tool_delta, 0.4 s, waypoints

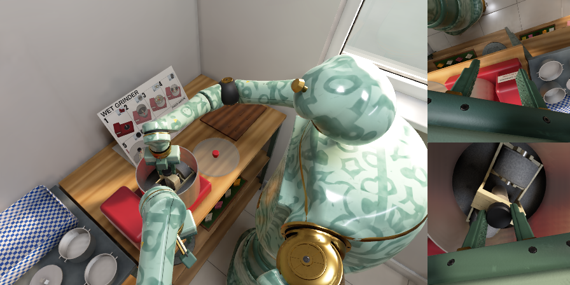R -172 763 474, 0 100 0, 100 0 5, 36. L -101 657 191, -1 100 0, -93 -1 -37, 58. Base. Camera 968, 0 78 62, 100 0 0

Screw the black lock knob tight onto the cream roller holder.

R499500502499500605490 L500501500 B500500500
